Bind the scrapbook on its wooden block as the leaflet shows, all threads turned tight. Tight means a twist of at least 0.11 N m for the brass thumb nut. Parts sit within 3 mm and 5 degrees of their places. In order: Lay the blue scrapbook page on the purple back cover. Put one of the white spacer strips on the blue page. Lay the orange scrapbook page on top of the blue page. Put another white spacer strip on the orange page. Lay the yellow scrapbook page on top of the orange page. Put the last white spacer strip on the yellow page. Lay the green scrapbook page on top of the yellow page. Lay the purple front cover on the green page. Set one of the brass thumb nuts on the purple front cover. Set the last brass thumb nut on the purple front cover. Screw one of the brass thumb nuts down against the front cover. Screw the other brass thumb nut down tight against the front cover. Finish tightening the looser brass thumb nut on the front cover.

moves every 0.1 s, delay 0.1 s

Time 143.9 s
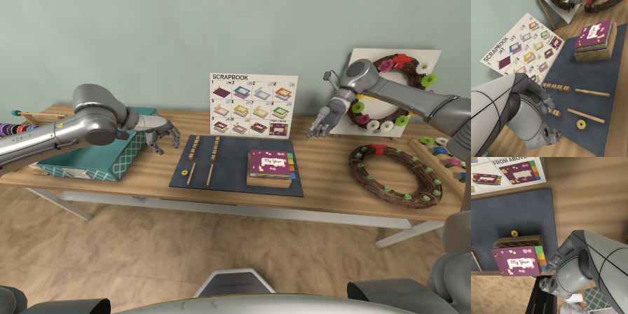C548 R571592363426530440519595523005t516535635i517566635m507547580r489544571e631550304 L440602353500600499433499426036t514476634i525424635m506423635r489456571e354561279 E497548

R536481486523505512500 L507528498500472500500
R528484489518504509500 L507527498500472500500
R518489492512502505500 L507527498501473500500
R508495496506501503500 L507527498501473501500
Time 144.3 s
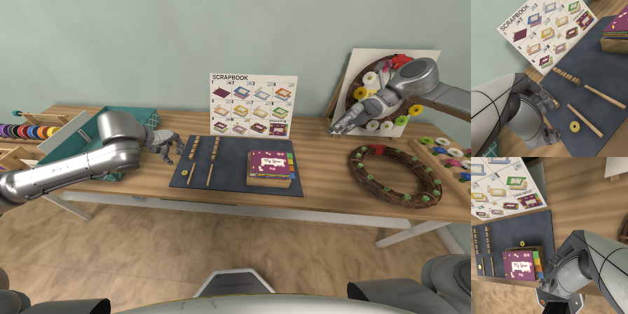C548 R585584359417535456507584553005t516535635i517566635m507547580r489544571e645546282 L443614353500600499468499405036t514476634i525424635m506423635r489456571e360578282 E497548

L506526498500475501500
L505519498500481501500
L503512498500488501500
L501505498501494501500
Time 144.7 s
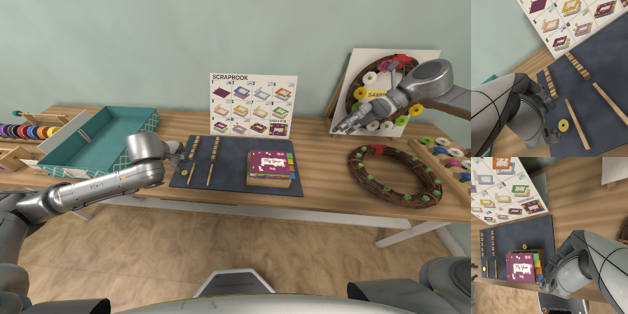C548 R588583358416535458505582558005t516535635i517566635m507547580r489544571e647545278 L446624352500600500502500400036t514476634i525424635m506423635r489456571e369592286 E497548

hold
L499500499
hold
hold
